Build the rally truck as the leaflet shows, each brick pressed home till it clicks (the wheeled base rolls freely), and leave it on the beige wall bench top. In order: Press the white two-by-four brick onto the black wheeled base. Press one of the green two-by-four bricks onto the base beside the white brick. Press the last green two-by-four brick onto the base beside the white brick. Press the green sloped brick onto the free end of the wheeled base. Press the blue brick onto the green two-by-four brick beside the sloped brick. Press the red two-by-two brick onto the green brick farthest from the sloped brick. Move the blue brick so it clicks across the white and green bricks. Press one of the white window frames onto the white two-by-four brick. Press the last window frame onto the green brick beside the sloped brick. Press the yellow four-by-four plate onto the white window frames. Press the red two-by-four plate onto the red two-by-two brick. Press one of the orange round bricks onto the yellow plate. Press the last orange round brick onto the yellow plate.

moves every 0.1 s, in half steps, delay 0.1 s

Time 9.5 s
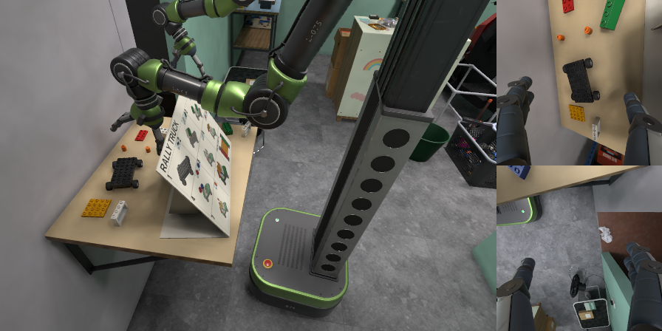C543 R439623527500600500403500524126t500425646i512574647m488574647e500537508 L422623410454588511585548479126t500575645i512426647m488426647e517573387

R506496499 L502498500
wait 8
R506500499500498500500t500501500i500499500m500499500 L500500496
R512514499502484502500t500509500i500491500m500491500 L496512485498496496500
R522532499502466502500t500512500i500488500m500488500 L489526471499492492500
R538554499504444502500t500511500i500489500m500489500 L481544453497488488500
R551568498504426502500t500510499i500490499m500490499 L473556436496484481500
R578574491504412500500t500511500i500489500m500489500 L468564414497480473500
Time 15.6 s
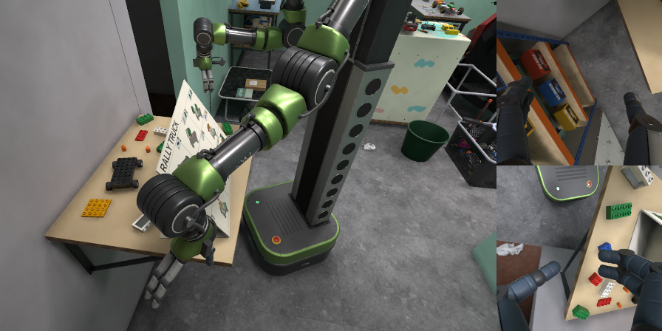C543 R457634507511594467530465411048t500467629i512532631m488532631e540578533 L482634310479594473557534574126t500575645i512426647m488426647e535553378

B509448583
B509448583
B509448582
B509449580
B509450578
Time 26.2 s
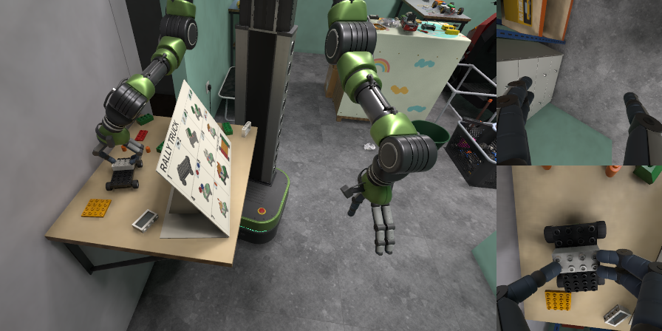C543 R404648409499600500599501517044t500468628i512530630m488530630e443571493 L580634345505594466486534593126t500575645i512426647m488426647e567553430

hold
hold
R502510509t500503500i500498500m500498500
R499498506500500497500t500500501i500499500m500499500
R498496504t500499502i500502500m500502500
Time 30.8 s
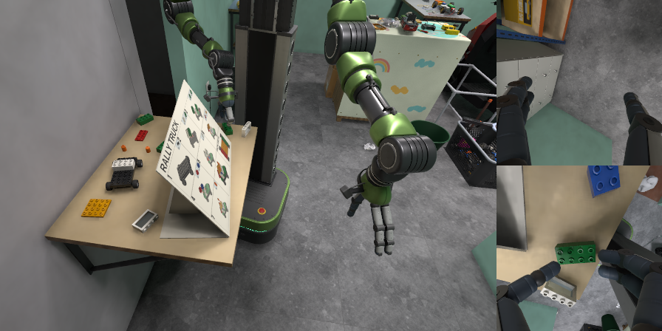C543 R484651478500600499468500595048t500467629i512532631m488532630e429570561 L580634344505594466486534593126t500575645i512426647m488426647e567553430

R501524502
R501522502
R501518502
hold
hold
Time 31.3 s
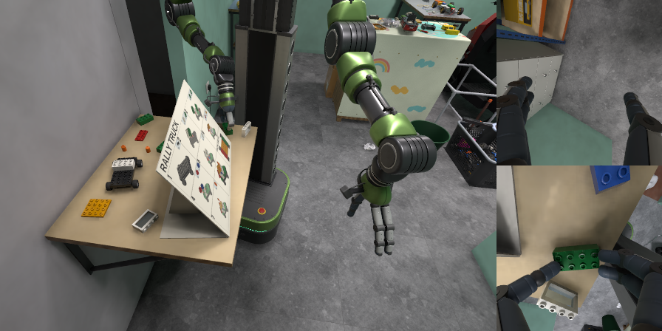C543 R484655478500600501469499595047t500467629i512532631m488532630e430571560 L580634344505594466486534593126t500575645i512426647m488426647e567553430

Rt500499501
hold
Rt500504501i500495500m500495500
hold
Rt500504500i500499500m500495500
Rt500505500i500501500m500501500
Rt500502499i500498499m500498499
Rt500504499i500496499m500496499
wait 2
R498500504t500504499
R498494504
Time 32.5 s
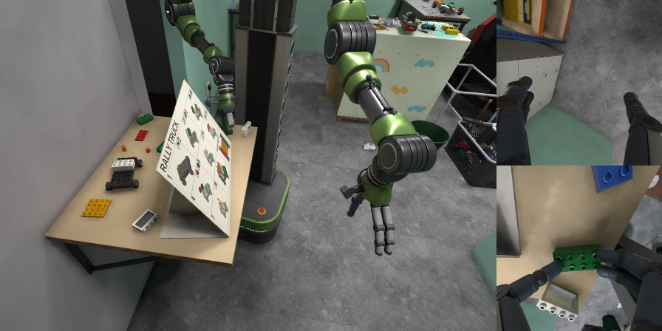C543 R484655478500600500469500595044t500469629i512530631m488530631e430571560 L580634344505594466486534593126t500575645i512426647m488426647e567553430

R500484503
R500470500
R497452497500502500500
R495434491499506498500
R492412481499514498500
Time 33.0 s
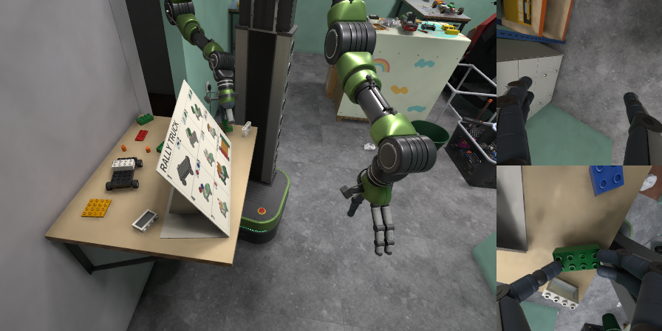C543 R484648477500600500470500595044t500469629i512530631m488530631e430570562 L580634344505594466486534593126t500575645i512426647m488426647e567553430

R488396469498520501500
R482380458498528501500
R477370449498532501500
R474366442498536501500
R469366440498540501500
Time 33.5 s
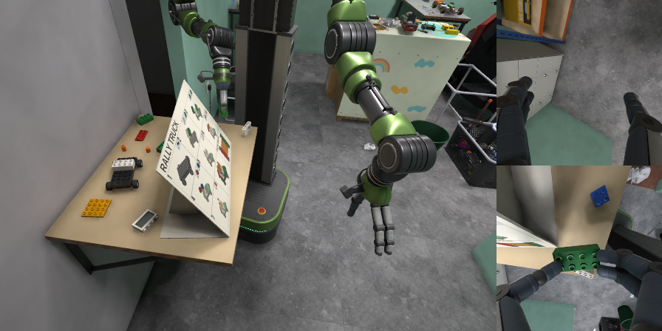C543 R481625469500600499487501599044t500469629i512530631m488530631e433571562 L580634344505594466486534593126t500575645i512426647m488426647e567553430

R464368436498542501500
R460370435498542501500
R452374431498542501500
R444380430500544500500
R428390427501544502500
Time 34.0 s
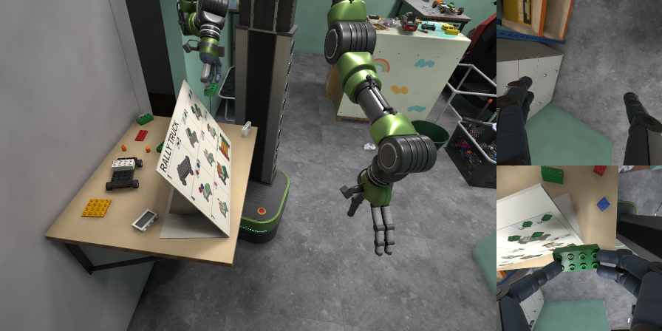C543 R472597454500600498519502598044t500469629i512530631m488530631e445577548 L580634344505594466486534593126t500575645i512426647m488426647e567553430

R414404425501546502500
R397432424504546502500
R384462424503546500500
R377500427503546500500
R377534430503546500500
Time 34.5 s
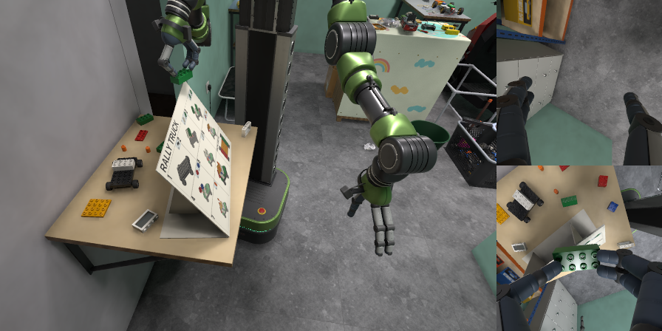C543 R449582435500600501554499584044t500469629i512530631m488530631e454578518 L580634344505594466486534593126t500575645i512426647m488426647e567553430

R385564434501544502500
R395584433501544502500
R406600434500544503500
R412608435498546501500
R419616437498546501500
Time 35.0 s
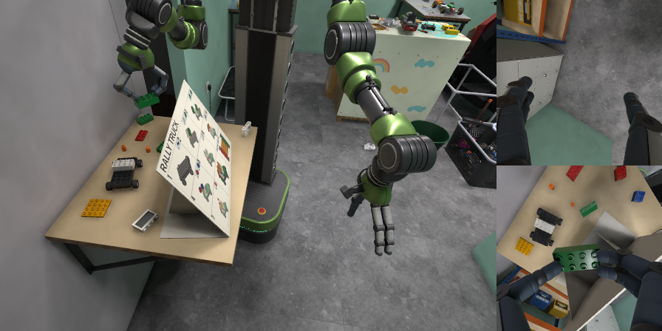C543 R427599420501600503579498561044t500469629i512530631m488530631e450576509 L580634344505594466486534593126t500575645i512426647m488426647e567553430

R424620438497546503500
R431622440497544503500
R435622442497544503500
R443616448497540503500
R451606455497536503500
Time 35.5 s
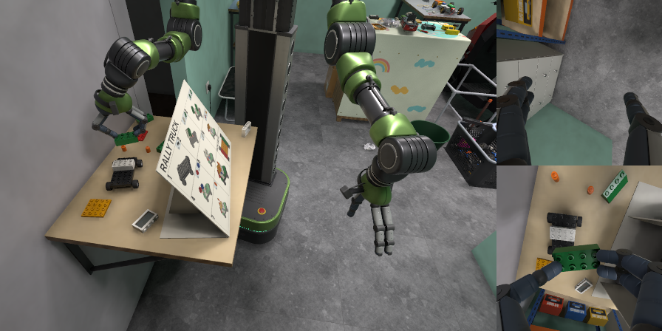C543 R411624406501600502595498532044t500469629i512530631m488530631e446572496 L580634344505594466486534593126t500575645i512426647m488426647e567553430

R461592465497528503500
R471576474498522501500
R483556485498514501500
R493538495
R498522501
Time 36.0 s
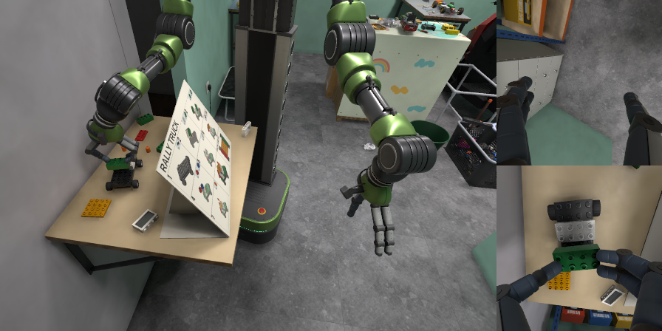C543 R405640400500600501599500516044t500469629i512530631m488530631e442568486 L580634344505594466486534593126t500575645i512426647m488426647e567553430

hold
hold
hold
hold
R500504503
R501508502
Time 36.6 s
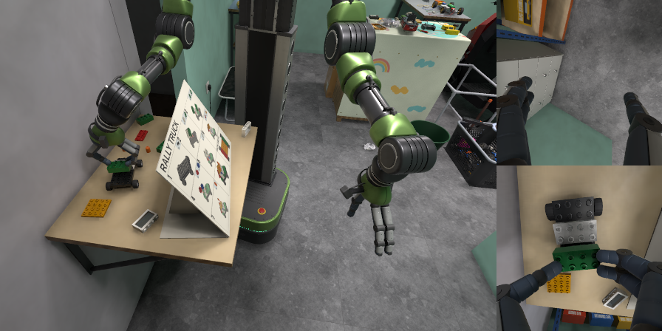C543 R405641400500600501599500516044t500469629i512530631m488530631e442567486 L580634344505594466486534593126t500575645i512426647m488426647e567553430

R501512502499502498500
R500512503
R498512504
R499510506
R499510506
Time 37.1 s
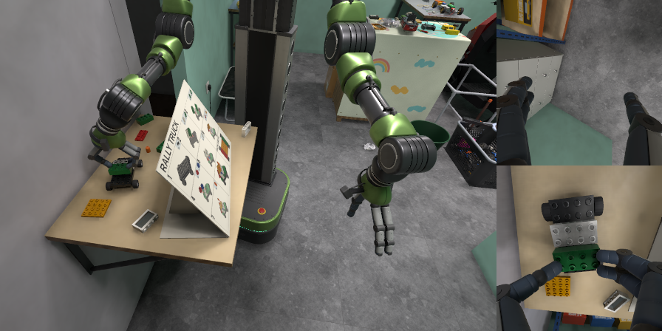C543 R406644400501600500599499515044t500469629i512530631m488530631e442567485 L580634344505594466486534593126t500575645i512426647m488426647e567553430

R499508506
R499508506
R499506506
R500506503
R500506503
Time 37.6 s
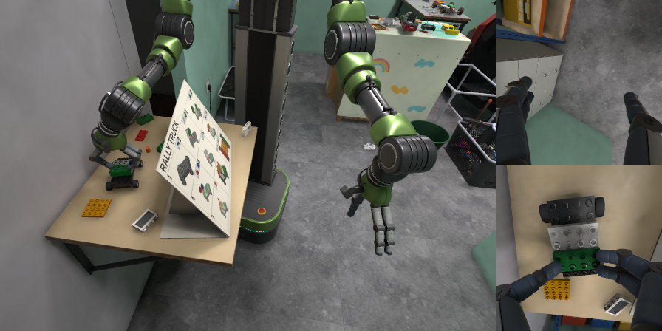C543 R406646401501600500599499515044t500469629i512530631m488530631e442567485 L580634344505594466486534593126t500575645i512426647m488426647e567553430

R500510503
R499512506502500499500
R502518509
R503522510
R503528510
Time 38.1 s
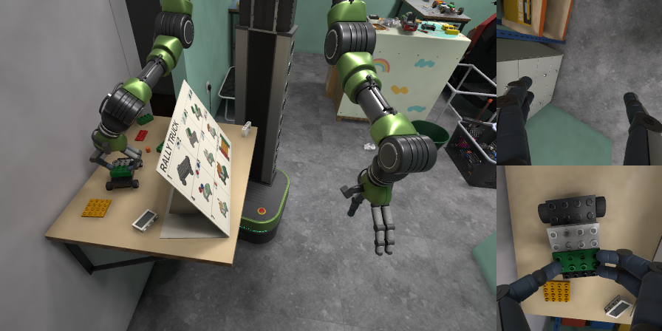C543 R406647401500600500599500515044t500469629i512530630m488530631e442567484 L580634345505594466486534593126t500575645i512426647m488426647e567553430

R503532510
hold
R502526512
hold
hold
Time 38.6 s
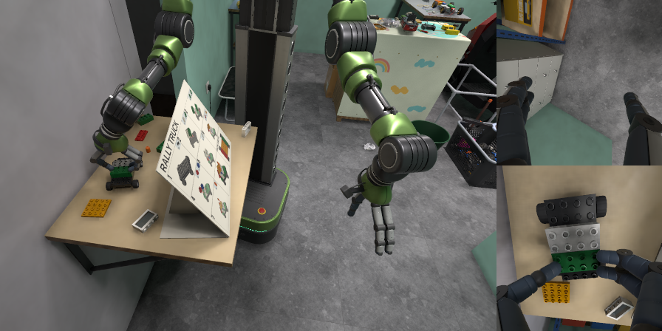C543 R406648401500600500599500515044t500469628i512530629m488530630e442566484 L580634345505594466486535593126t500575645i512426647m488426647e567553430

R501510507t500503500i500498500m500498500
R499498506t500499500i500499500m500499500
R500494503t500498502i500501500m500501500
R500492503t500500501i500501500m500501500
R499482508499502498500i500501500m500501500
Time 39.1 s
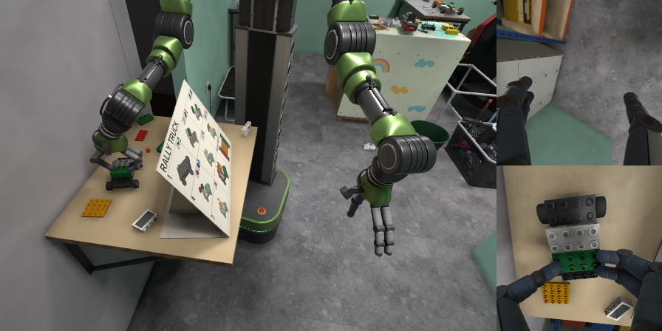C543 R406647401501600501599499515045t500468629i512530630m488530630e442567484 L580634344505594466486534593126t500575645i512426647m488426647e567553430

R499470518499508498500i500499500m500499500
R497464541499520498500i500501500m500501500
R496462565499536498500i500501501
R495470596500552500500
R497476621500566500500t500499501
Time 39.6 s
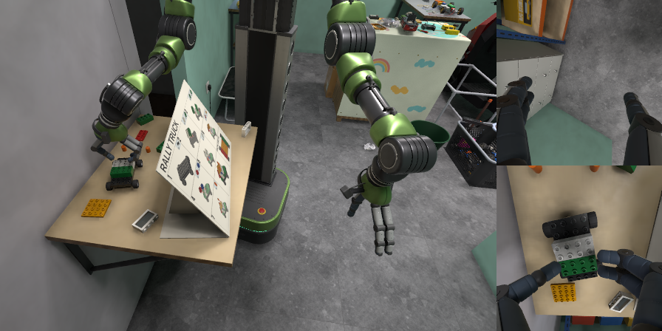C543 R405641408502600500600498501046t500468629i512531630m488531630e443570490 L580634344505594466486534593126t500575645i512426647m488426647e567553430

R501492641501576502500t500499500
R505506653503582503500
R504520658503584503500
R501526661498584501500
R491524661491582502500
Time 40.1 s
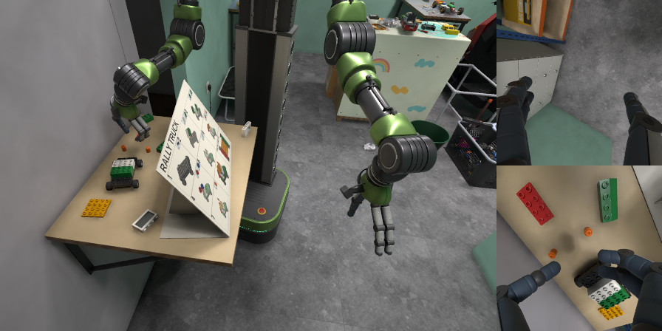C543 R406642442500600498581499441047t500467629i512531630m488531630e448578515 L580634344505594466486534593126t500575645i512426647m488426647e567553430

R482518659485580504500
R473510648481572505500
R469506633478564508500
R471508611479552509500
R475512587483540508500
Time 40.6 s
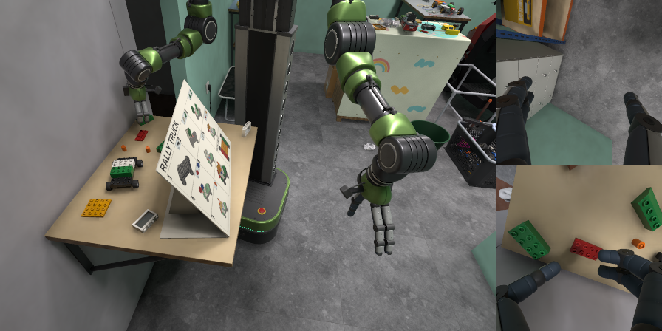C543 R400645473492599486541490409047t500467629i512531630m488531630e458578537 L580634344505594466486534593126t500575645i512426647m488426647e567553430

R484518557489526506500
R491522530
hold
R498510504
hold
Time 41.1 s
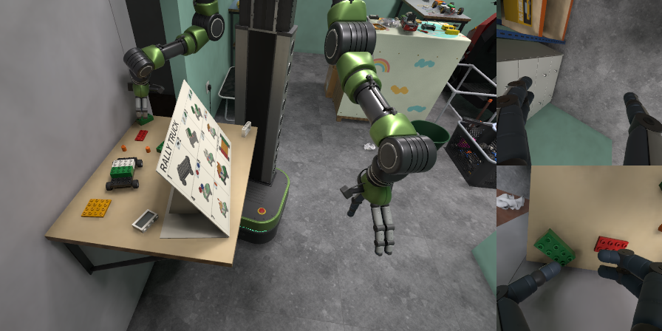C543 R398648480488598482530487406047t500467629i512531630m488531630e462578541 L580634344505594466486534593126t500575645i512426647m488426647e567553430

hold
hold
R500508503498500501500
R500518503
R501526504
R500528503
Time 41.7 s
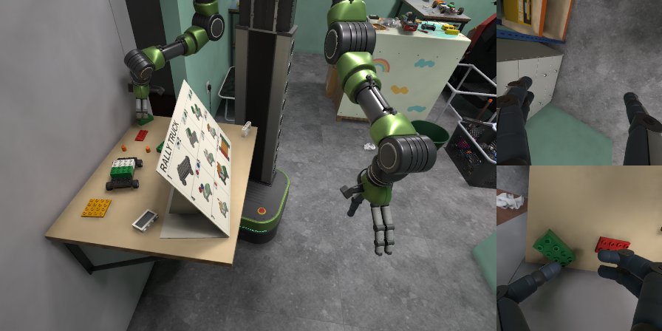C543 R398650480487598482530486406047t500467629i512531630m488531630e462578541 L580634344505594466486534593126t500575645i512426647m488426647e567553430

R500524503
R501520502
R506512501
R511506501
R520502499t500500501
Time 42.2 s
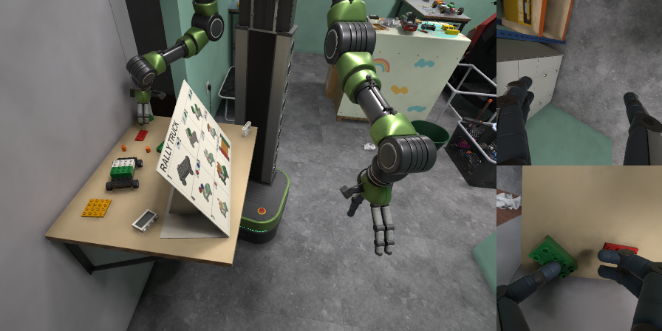C543 R398654480487597482530486406047t500468629i512531630m488531630e461578541 L580634344505594466486534593126t500575645i512426647m488426647e567553430

R527502499
R533502499
R537502498
R534502498t500499501
R532502498
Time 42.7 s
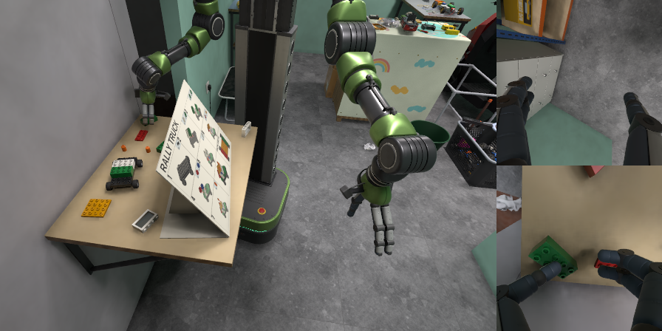C543 R404654479487597482530487406046t500468629i512531630m488531630e462577543 L580634344505594466486534593126t500575645i512426647m488426647e567553430

R526502500
R521504501t500499501
hold
hold
Rt500498502
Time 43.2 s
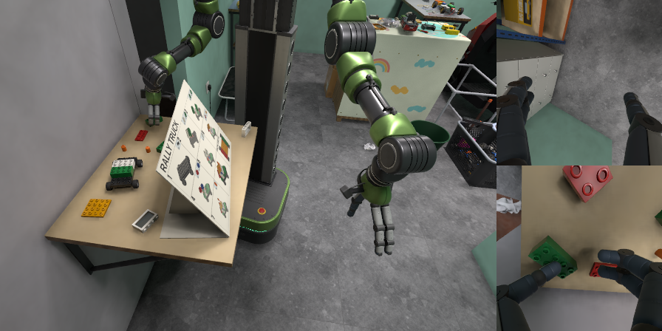C543 R409654478487597482531487406046t500468629i512531630m488531630e462577546 L580634344505594466486534593126t500575645i512426647m488426647e567553430

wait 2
R500500503
R500496503
R498484504
R498474504502496499500t500504500i500496500m500496500
R498468507505486496500t500511499i500488500m500488500
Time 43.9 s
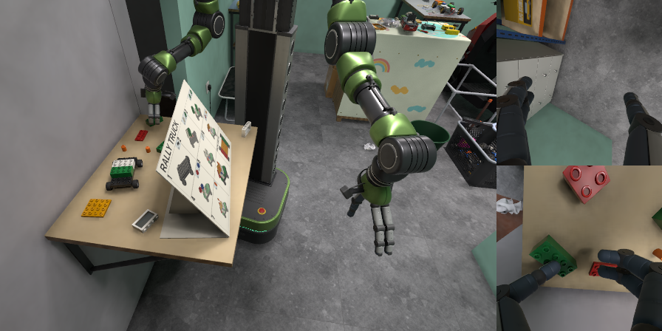C543 R409652479487598482531487406046t500467631i512531630m488531630e462577546 L580634344505594466486534593126t500575645i512426647m488426647e567553430

R495472509511476494500i500488500
R494482512514470492500t500506499i500490500m500490500
R493490511517468492500t500506499m500495500
R496496511519466492500t500503499i500499500m500499500
R496498511518466493500t500505498i500498499m500499499
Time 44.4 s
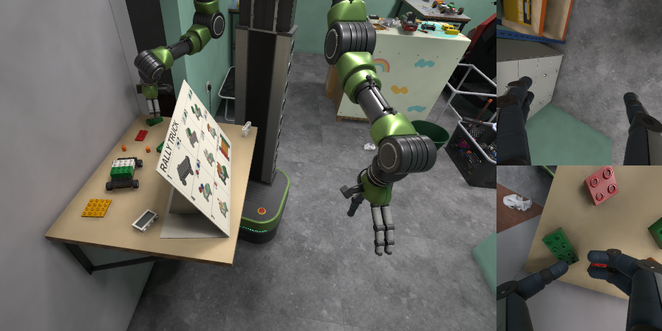C543 R408648481496599491550494413022t500479629i512518631m488518630e462577545 L580634344505594466486534593126t500575645i512426647m488426647e567553430

R496496514516466495500t500501500i500499500m500499500
R495492517512466496500t500502499i500498499m500498499
R495492522509464498500t500500501i500499500m500500501
R494496528506466501500t500502500i500498500m500499500
R495508522503476500500t500500501i500500501m500500501
